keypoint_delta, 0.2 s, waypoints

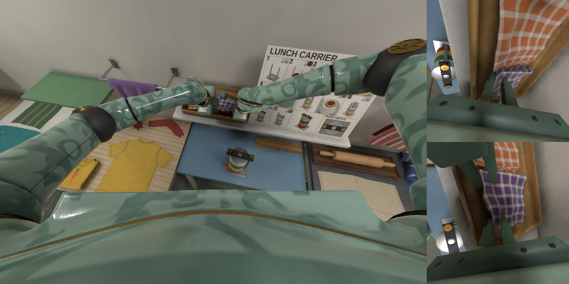R 103 505 446, -9 84 53, 18 -51 84, 15. L 14 508 464, 41 82 40, 18 -50 85, 15. Base. Camera 909, 0 88 48, 100 0 0

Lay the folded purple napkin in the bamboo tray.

R501486489501497506499501498 L493487492501499503501500504 B500500501
